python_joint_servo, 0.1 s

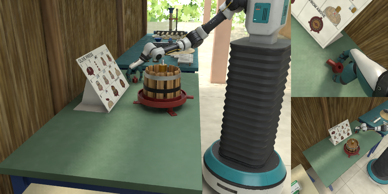R joints 14 43 60 21 -48 36, 437 -650 21, 0 0 -100, 69 -72 0, 52, tips 15 13 124, 24 81 126, 7 80 126, -10 40 66, -21 40 59. Torso joints 368. Base. Camera 1734 495 560, -72 -59 -36, -63 78 0
arm.servo_j([0.245, 0.746, 1.053, 0.365, -0.843, 0.625])
arm.gripper.move(0.052)
arm.move_thumb(0.015, 0.013, 0.124)
arm.move_index(0.024, 0.081, 0.126)
arm.move_middle(0.007, 0.080, 0.126)
arm.move_ring(-0.010, 0.040, 0.066)
arm.move_little(-0.021, 0.040, 0.059)
torso.move(0.368)
base.move(0.000, 0.000, 0.000)

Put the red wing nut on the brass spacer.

arm.servo_j([0.244, 0.746, 1.054, 0.364, -0.844, 0.627])
arm.gripper.move(0.043)
arm.move_thumb(0.015, 0.018, 0.124)
arm.move_index(0.024, 0.076, 0.126)
arm.move_middle(0.007, 0.075, 0.126)
arm.move_little(-0.022, 0.040, 0.059)
